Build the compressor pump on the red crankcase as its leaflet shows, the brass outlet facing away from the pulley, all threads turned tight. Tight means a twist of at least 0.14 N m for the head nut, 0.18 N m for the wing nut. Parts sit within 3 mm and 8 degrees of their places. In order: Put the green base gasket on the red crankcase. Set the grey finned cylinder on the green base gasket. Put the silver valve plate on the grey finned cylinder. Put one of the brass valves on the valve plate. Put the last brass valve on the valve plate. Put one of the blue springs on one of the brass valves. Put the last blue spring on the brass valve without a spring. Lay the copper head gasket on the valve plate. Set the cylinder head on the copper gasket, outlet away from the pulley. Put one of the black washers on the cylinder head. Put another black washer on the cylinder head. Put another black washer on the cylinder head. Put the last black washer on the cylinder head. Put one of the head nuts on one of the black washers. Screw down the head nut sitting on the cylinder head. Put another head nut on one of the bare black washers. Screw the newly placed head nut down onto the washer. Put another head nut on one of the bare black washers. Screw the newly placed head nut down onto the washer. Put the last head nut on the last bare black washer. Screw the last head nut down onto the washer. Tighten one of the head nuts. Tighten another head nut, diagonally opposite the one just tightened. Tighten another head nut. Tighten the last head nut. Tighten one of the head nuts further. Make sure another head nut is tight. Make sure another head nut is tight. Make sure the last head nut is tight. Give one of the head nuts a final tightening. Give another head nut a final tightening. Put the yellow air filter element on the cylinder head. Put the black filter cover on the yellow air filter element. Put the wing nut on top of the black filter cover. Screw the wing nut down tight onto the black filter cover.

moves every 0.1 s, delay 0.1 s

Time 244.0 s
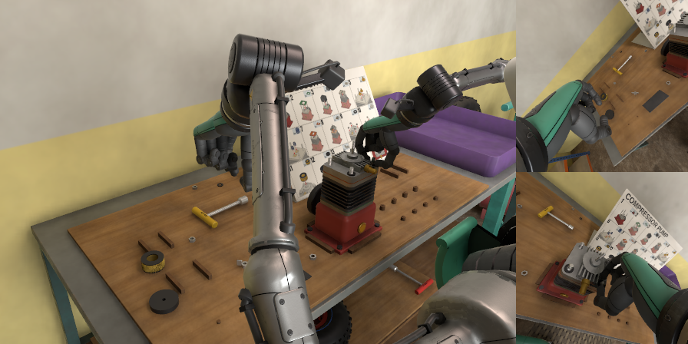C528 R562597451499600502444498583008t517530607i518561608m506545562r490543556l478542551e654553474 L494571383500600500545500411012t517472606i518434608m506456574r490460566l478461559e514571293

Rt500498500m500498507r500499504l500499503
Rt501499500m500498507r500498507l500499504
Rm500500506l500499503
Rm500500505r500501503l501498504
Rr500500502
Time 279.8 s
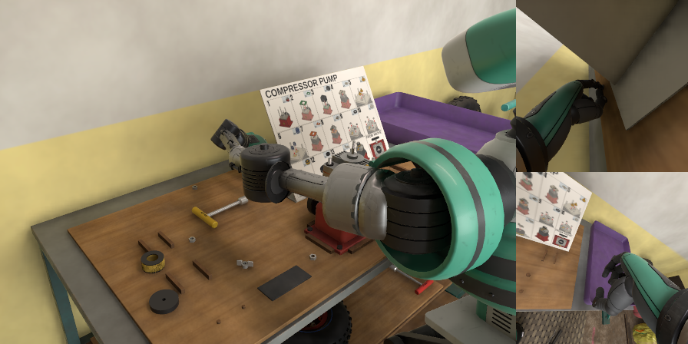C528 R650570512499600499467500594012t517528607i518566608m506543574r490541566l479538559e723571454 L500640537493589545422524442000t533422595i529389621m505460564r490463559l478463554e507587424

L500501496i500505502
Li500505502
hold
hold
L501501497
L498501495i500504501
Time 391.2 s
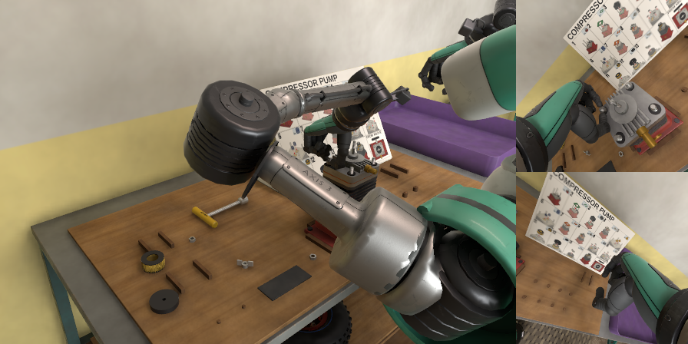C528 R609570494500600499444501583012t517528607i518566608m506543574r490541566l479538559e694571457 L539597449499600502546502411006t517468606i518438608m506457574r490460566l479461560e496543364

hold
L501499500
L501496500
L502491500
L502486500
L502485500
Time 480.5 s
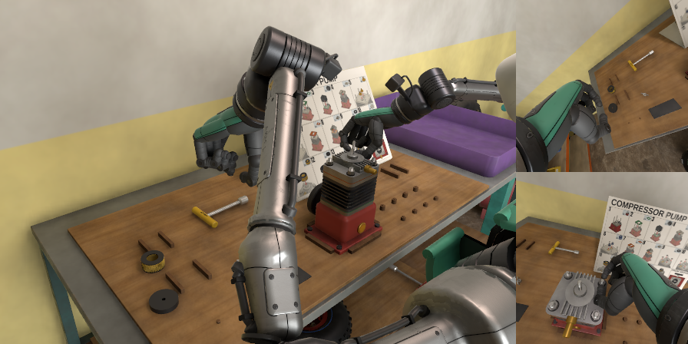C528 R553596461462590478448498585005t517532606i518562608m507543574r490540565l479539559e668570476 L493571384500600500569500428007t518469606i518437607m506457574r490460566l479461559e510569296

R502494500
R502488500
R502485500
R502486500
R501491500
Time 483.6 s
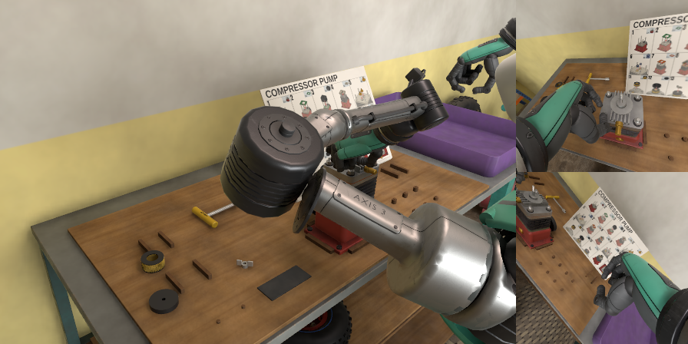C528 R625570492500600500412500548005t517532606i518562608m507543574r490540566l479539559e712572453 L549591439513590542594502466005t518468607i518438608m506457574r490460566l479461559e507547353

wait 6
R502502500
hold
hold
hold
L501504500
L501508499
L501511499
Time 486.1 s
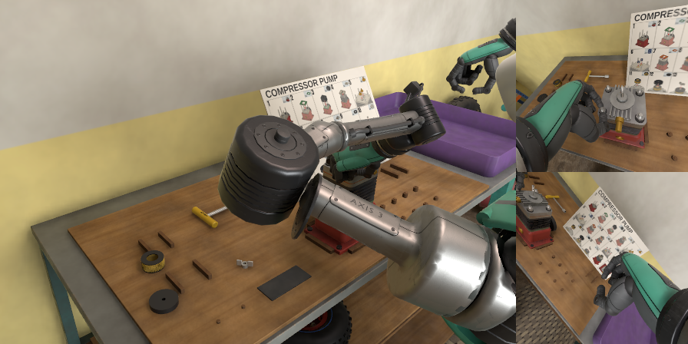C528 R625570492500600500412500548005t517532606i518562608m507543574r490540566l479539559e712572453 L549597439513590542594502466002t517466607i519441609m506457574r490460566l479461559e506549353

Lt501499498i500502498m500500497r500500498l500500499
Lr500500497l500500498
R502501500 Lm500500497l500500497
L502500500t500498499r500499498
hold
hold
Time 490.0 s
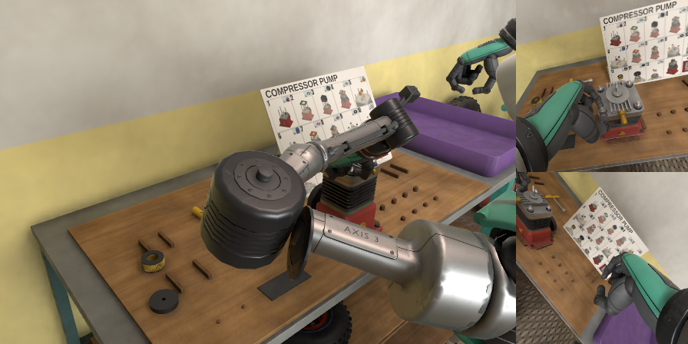C528 R625570492500600500412500548005t517532606i518562608m507543574r490540566l479539559e712572453 L549597439528590534575502434002t519466607i519442608m506455562r490457556l478458551e501556340

L502502501500513500500
L502502501500513501500
L502503501500512501500
L502501500500498500500
hold
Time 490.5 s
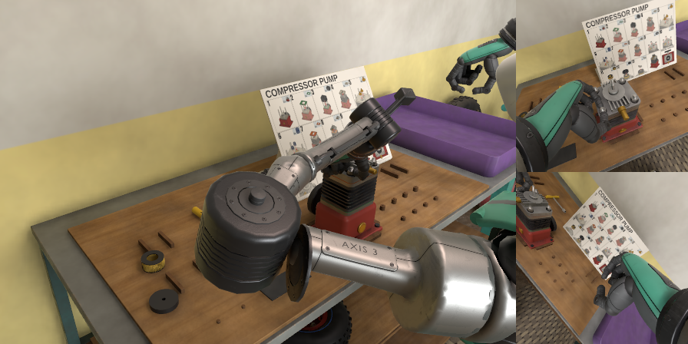C528 R625570492500600500412500548005t517532606i518562608m507543574r490540566l479539559e712572453 L549597439534590527560502420002t520466607i519442608m506455562r490457556l478458551e501558337

hold
hold
hold
hold
L502501501500507500500
L502501501500514500500
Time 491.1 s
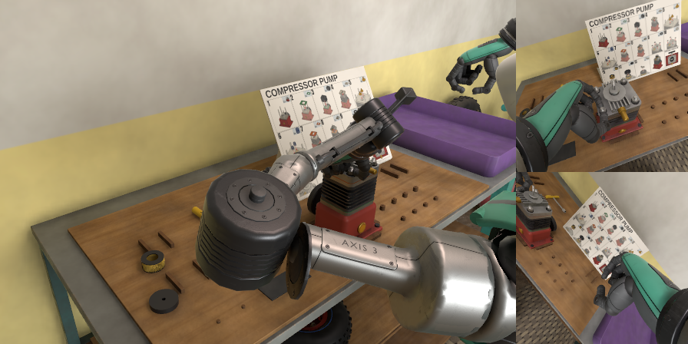C528 R625570492500600500412500548005t517532606i518562608m507543574r490540566l479539559e712572453 L549597439533590529565501424002t519466607i519442608m506455562r490457556l478458551e501558337

L502501501500517500500
L502501501500516501500
L502501501500511501500
Lt499479485
hold
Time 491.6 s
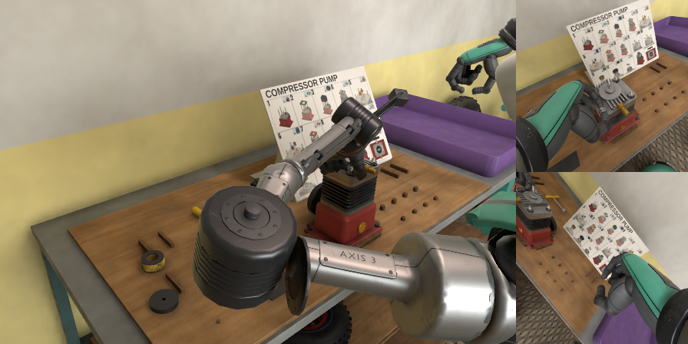C528 R625570492500600500412500548005t517532606i518562608m507543574r490540566l479539559e712572453 L549597439538590521545501411002t521466608i519442608m506455562r490457556l478458551e500561334

hold
hold
hold
L502501500500503500500
L502501500500505500500
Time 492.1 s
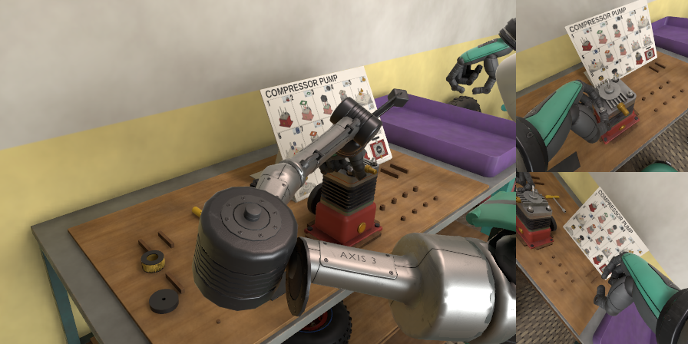C528 R625570492500600500412500548005t517532606i518562608m507543574r490540566l479539559e712572453 L549597439538590521545501411002t520466608i519442608m506455562r490457556l478458551e500561334

L502501500500506500500
L502501500500506500500
Lt501479486i504519488
Li504519487l501500500
Lt501483489
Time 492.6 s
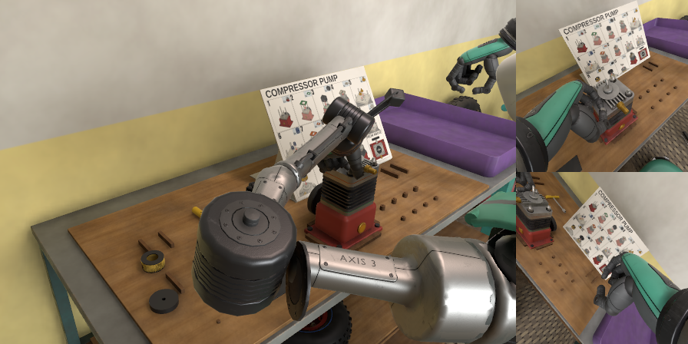C528 R625570492500600500412500548005t517532606i518562608m507543574r490540566l479539559e712572453 L549596439540590518538502407000t519462605i519444608m506455562r489457556l478458551e500562333

hold
hold
L502501500500500500500
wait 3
L502501500
hold
hold
L502501500
Lt501487492i503514491
Lt500496498i501505498
Lt500501500i500499500
Lt500502500
Lt500502500i500498500
Lt500503500i500497500
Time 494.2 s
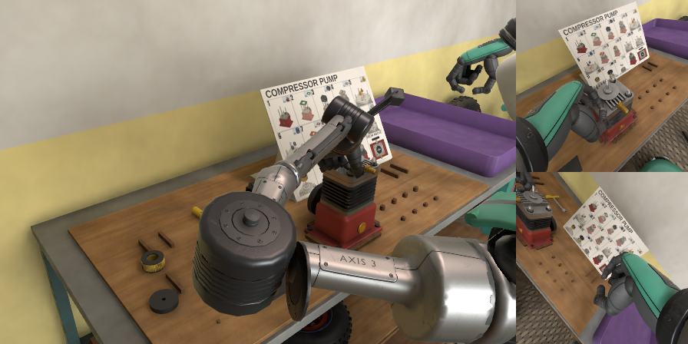C528 R625570492500600500412500548005t517532606i518562608m507543574r490540566l479539559e712572453 L549596439541590518538502407000t520463605i519443608m506455562r489457556l478458551e500562333

Lt499505502i499496500
Lt499505502
Lt499504501m500500501
Lt499504501i500499500
Lt499500500m500501504r500502502l501502502
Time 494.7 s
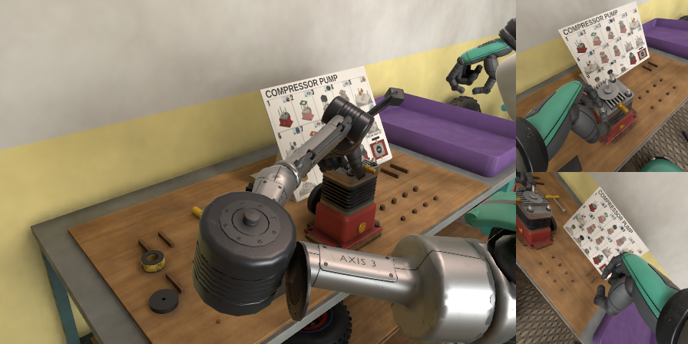C528 R625570492500600500412500548005t517532606i518562608m507543574r490540566l479539559e712572453 L549596439541590518538502407006t519468606i518439608m506455563r489457556l478458551e500562333

Lm500501505r500501505l500502504
Lr500501502l500501501
Lr500500502l500500502
hold
Lm500500501r500500502
Ll500500501
hold
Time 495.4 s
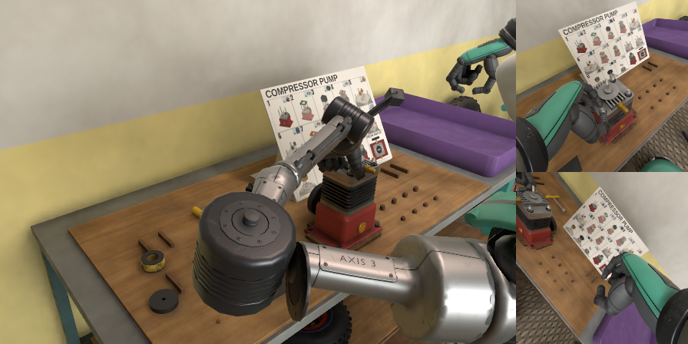C528 R625570492500600500412500548005t517532606i518562608m507543574r490540566l479539559e712572453 L549596439541590518538502407005t518467606i518438608m506456569r490459561l478460555e500562333

L502500500m500500502r500501502l501501502
L502499500500498501500m500500503r500500502l501501502
L502499500500494501500t499500501m500500504r500501503l501501502
L503500500500490500500m500500502r500500502l500500502
L503501499499486500500m500500502r500500502
L503501499499483500500l500500501
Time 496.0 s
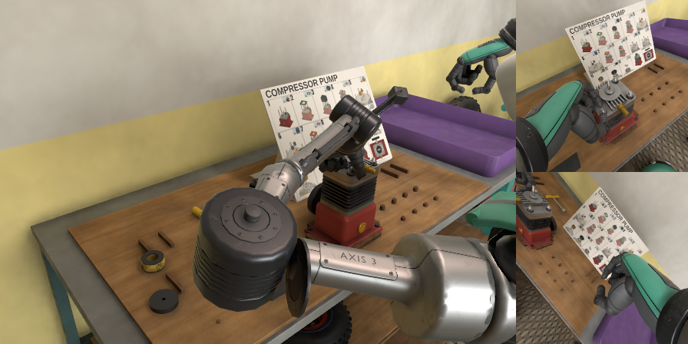C528 R625570492500600500412500548005t517532606i518562608m507543574r490540566l479539559e712572453 L549596439538590523549501413005t517467607i518438608m506456573r490459565l478461559e500561334

L503501499500481500500
L503501500500481500500m500500501r500501501
L502500500500481501500
L502500500500481501500e503490509
L503500499500481501500
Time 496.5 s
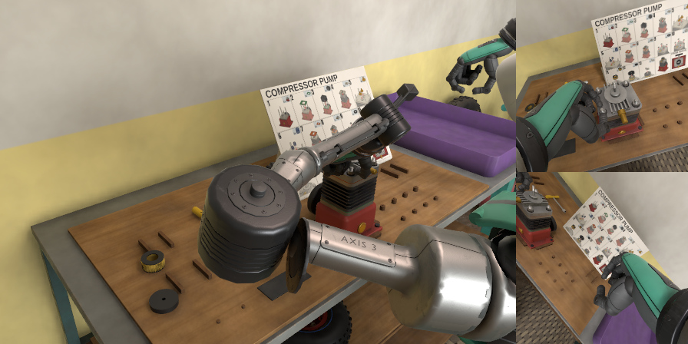C528 R625570492500600500412500548005t517532606i518562608m507543574r490540566l479539559e712572453 L549596439528590534575501434005t517467607i518438608m506457574r490460566l478461559e501556341

L503501499500481500500
L503500500500481500500
L503501500500481500500
L503501500500481501500
L503501500500481501500e508490516
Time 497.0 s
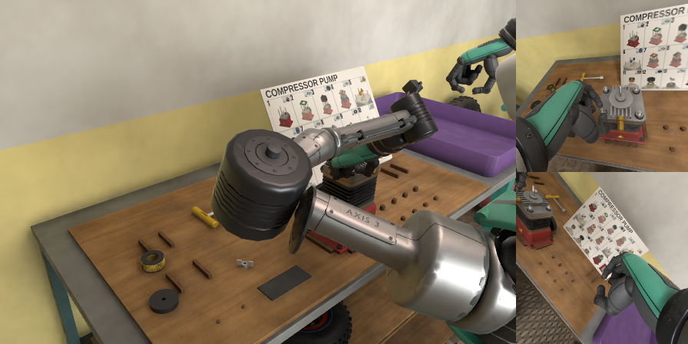C528 R625570492500600500412500548005t517532606i518562608m507543574r490540566l479539559e712572453 L549596439516590541592501462005t517467607i518438608m506457574r490460566l478461559e505551352

L503500501500483500500
L503500501499486500500
L503503500499490500500
L502505500
L502506500500498500500
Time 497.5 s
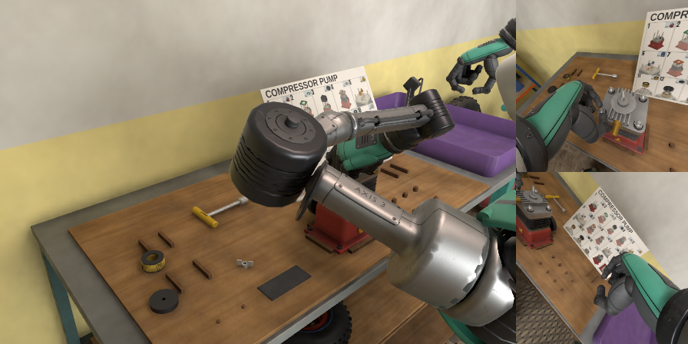C528 R625570492500600500412500548005t517532606i518562608m507543574r490540566l479539559e712572453 L549597439506590543598501483005t517467607i518438608m506457574r490460566l478461559e509548360

hold
hold
Lt500501500
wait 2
L501501500t500497500i500504500
L500501500t500495500i501505500
Lt500496500i501505500
Lt500499499i500502498
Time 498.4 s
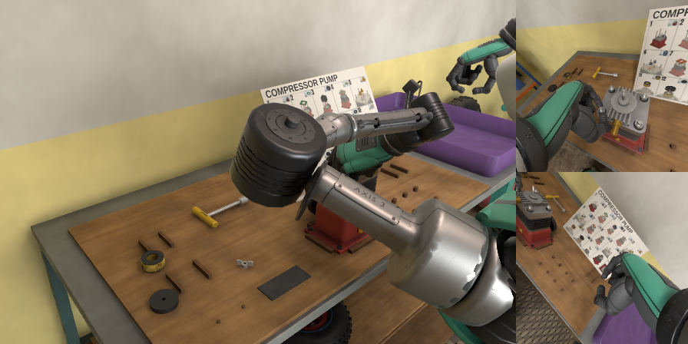C528 R625570492500600500412500548005t517532606i518562608m507543574r490540566l479539559e712572453 L549597439506590543599501483003t518466607i518441609m507457574r490460566l478461559e509548360

Lt500498498i500503498m500500498r500499498l501500499
Lm500500497r500500497l500499498
Lm500500497
L502502500m500500497r500500497l500499498
Lr500499498
L502503500
hold
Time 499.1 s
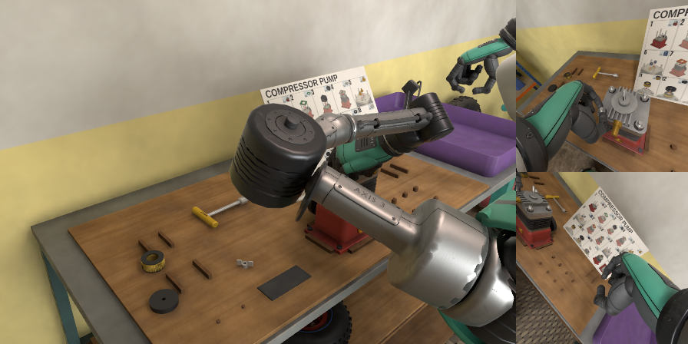C528 R625570492500600500412500548005t517532606i518562608m507543574r490540566l479539559e712572453 L549598439506590543599501483003t518466606i518441608m507456569r490459562l479460556e509548360

hold
Lt500493497i501507496
Lt501486493i503513492m500500499r500499499l500500499
Lt502480488i504519487m500500497r500499497l500500498
Lt502479488
L502501500m500500497r500499497l500499498
Lm500500497r500499497l501499498
hold
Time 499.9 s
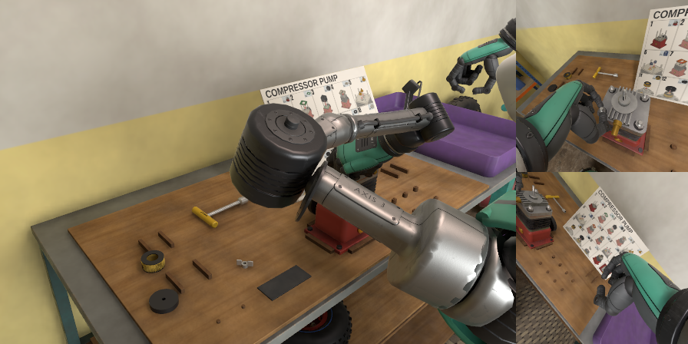C528 R625570492500600500412500548005t517532606i518562608m507543574r490540566l479539559e712572453 L549598439506590543599501483003t518466606i519441608m507456565r490458558l478459553e509548360

Li504520486m500499498r500499498l500499498
hold
hold
L501502499500505500500
L501502499500511500500
L500502500500516500500
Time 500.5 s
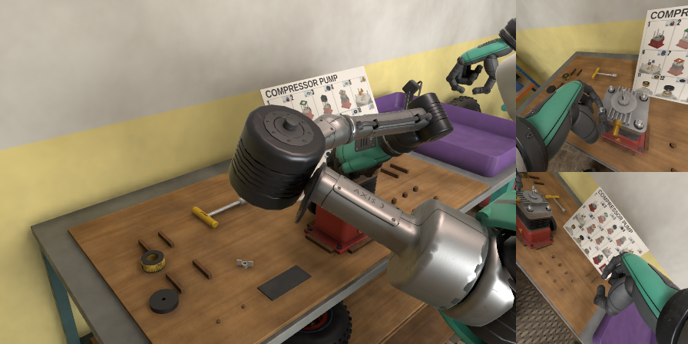C528 R625570492500600500412500548005t517532606i518562608m507543574r490540566l479539559e712572453 L549597439509590542597501476003t518466607i518441608m507455563r490457556l478458551e508549358

L500502500500517500500
L501502500500513500500
hold
hold
L502502501500505500500
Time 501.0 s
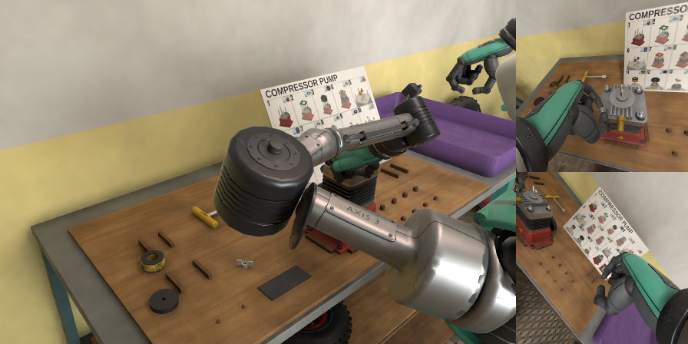C528 R625570492500600500412500548005t517532606i518562608m507543574r490540566l479539559e712572453 L549597439516590541592501461004t520467607i518441608m507455563r490457556l478458551e505552352

L502502501500508500500
L501502501500510500500
L502502501499510500500
L502502501499507500500
hold
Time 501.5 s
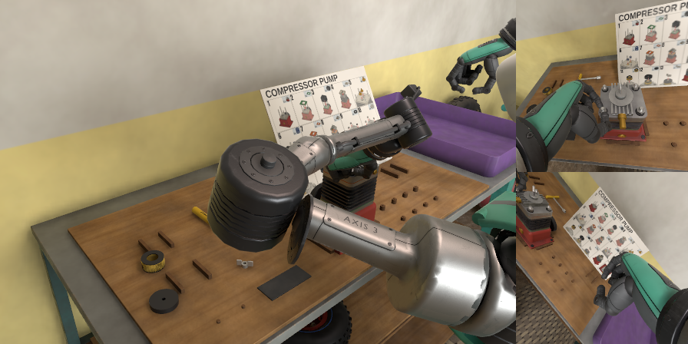C528 R625570492500600500412500548005t517532606i518562608m507543574r490540566l479539559e712572453 L549597439521590538586501449004t521467607i518441608m507455563r490457556l478458551e503554347

hold
L502502501500503500500
L502502502500505500500t498478486
L502502502500506500500
L502502502500506500500e497504486
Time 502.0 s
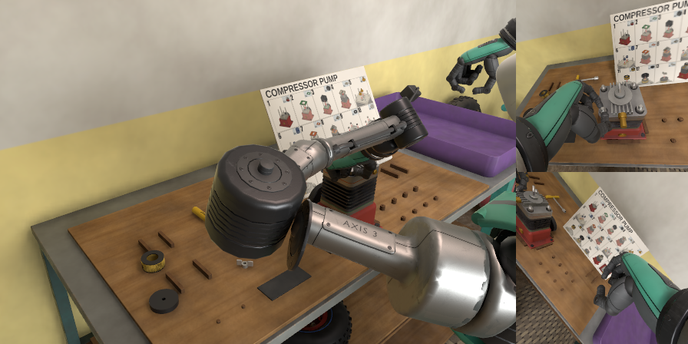C528 R625570492500600500412500548005t517532606i518562608m507543574r490540566l479539559e712572453 L549597439523590537583501444004t521467607i518441608m507455563r490457556l478458551e502555345

hold
L502502501
hold
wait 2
L502502501500503500500
L502502501500505500500
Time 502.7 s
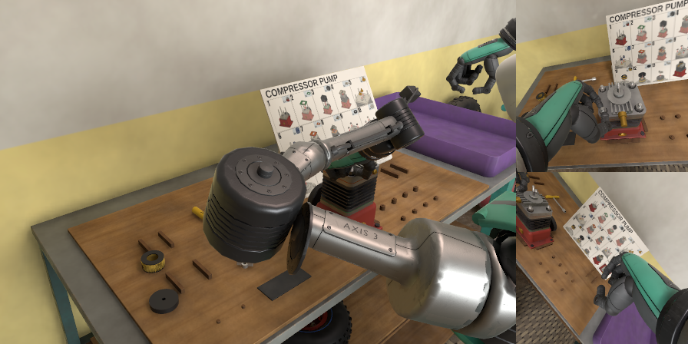C528 R625570492500600500412500548005t517532606i518562608m507543574r490540566l479539559e712572453 L549597439524590536581502442004t521467607i518441608m507455563r490457556l478458551e502555344

L502502501500506500500
L502502501499506500500
hold
L502502501500502500500
Lt497481487i504519488
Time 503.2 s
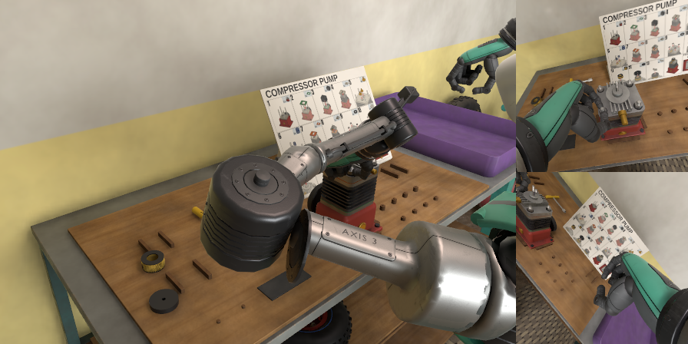C528 R625570492500600500412500548005t517532606i518562608m507543574r490540566l479539559e712572453 L549597439527590533576501435001t521465607i518442607m507455563r490457556l478458551e502556342

hold
hold
hold
L502502501500503500500
L502502501499505500500
L501502501499506500500
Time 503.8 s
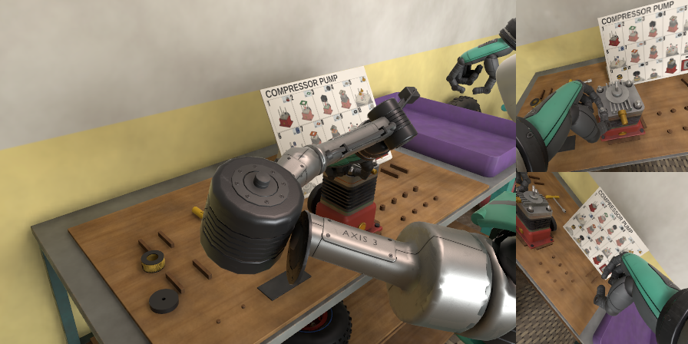C528 R625570492500600500412500548005t517532606i518562608m507543574r490540566l479539559e712572453 L549597439528590533574502433002t521465607i518442608m507455563r490457556l478458551e501557341

L501503501499506499500
Lt496480486i504519487
hold
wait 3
L501501500500500500500
hold
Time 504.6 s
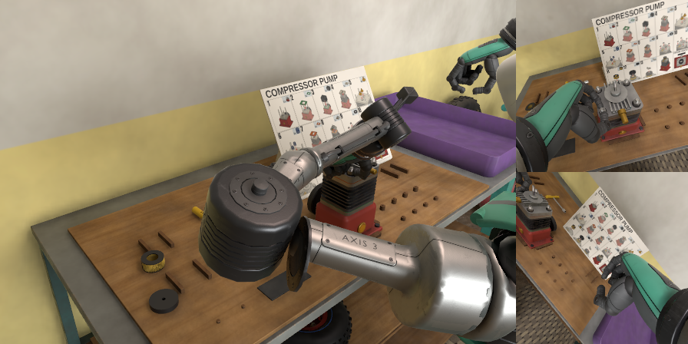C528 R625570492500600500412500548005t517532606i518562608m507543574r490540566l479539559e712572453 L549597439530590532571501430002t520466607i519442608m507455563r490457556l478458551e501558340

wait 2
Lt499480486i504518488
Lt498490494i502509495
Lt501500500i500501500
Lt500501500i500499500
Lt499502500i499498500
Lt499502500i500498500
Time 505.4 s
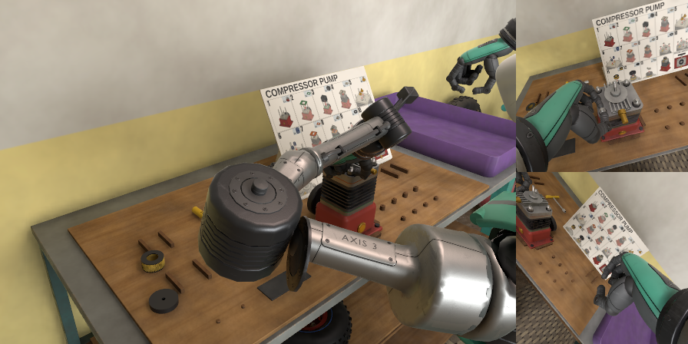C528 R625570492500600500412500548005t517532606i518562608m507543574r490540566l479539559e712572453 L549597439529590532571502430004t521467607i519441608m507455563r490457556l478458551e501558340

Li500498500
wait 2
Lt498501501
hold
Lt498502501
hold
Lt498502501
L502501500t497502501
L502499500
L502496499
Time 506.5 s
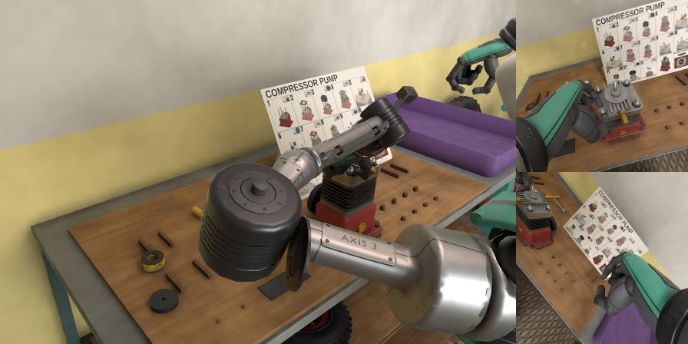C528 R625570492500600500412500548005t517532606i518562608m507543574r490540566l479539559e712572453 L549597439530590532571501430008t519470607i519439608m507455563r490457556l478458551e501557340

L502489499500501500500t499500500m500500501r500501501l500500501
L502485500t500498499m500501505r500502503l500502503
L502486500i499499500m500500506r500501503l501503504
L502491500t500498500m500500506r500501506l500501504
L502496500m500500506l500500502
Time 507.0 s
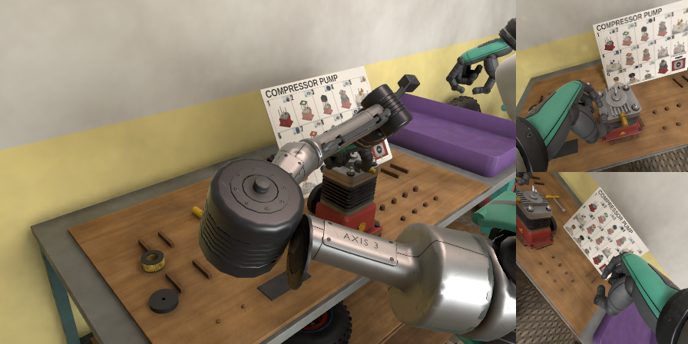C528 R625570492500600500412500548005t517532606i518562608m507543574r490540566l479539559e712572453 L549591439530590531571501429006t518469606i518438608m507456569r490459560l479460555e501556339

L502499501m500500502r500500502l500500502
Lm500500502r500500502l500500502
Lm500500502r500500502
Ll500500502
L500501502r500500502
L498501505
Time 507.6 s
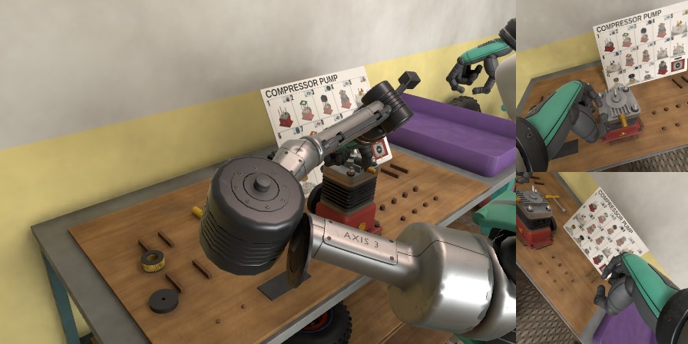C528 R625570492500600500412500548005t517532606i518562608m507543574r490540566l479539559e712572453 L549591439530590531570501429006t518468607i518438608m507456574r490459565l478460558e502556340

L493500511500502500500r500501501l501501501
L488499518500503500500
L484500522500504500500
L484502523501504500500e499504500
L488505518e499503499
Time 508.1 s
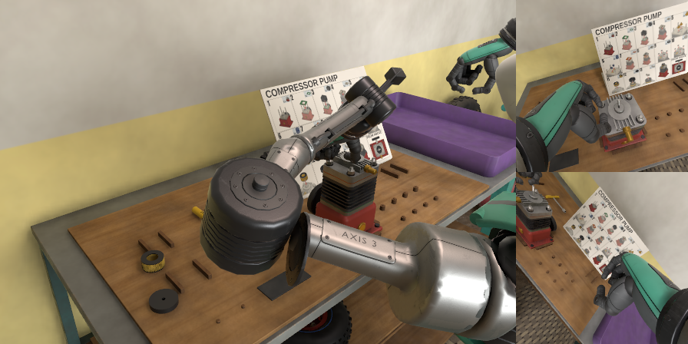C528 R625570492500600500412500548005t517532606i518562608m507543574r490540566l479539559e712572453 L543591447532590530567501426006t518468607i518438608m507456574r490460566l479461560e501557342

L495506509e498506497
L500507502
hold
hold
hold
